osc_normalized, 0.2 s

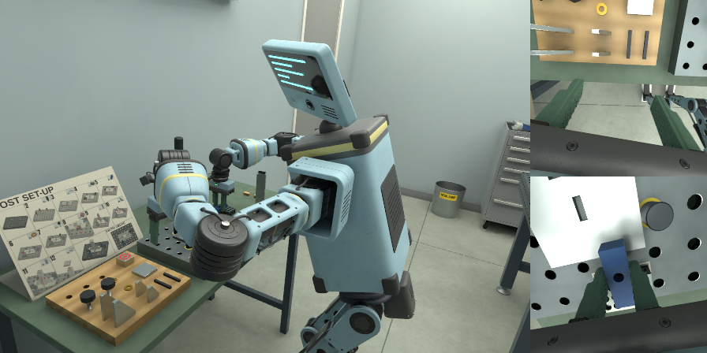R 523 -75 58, 0 0 -100, 100 -4 0, 26. L 378 402 208, 13 -2 -99, -22 -98 0, 80. Base. Camera -216 1086 719, 40 -85 -35, -89 -45 6

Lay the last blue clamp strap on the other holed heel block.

[-0.005, -0.003, -0.025, 0.000, 0.000, 0.000, 1.00, 0.000, 0.000, 0.000, 0.000, 0.000, 0.000, -0.45, 0.000, 0.000, 0.000]
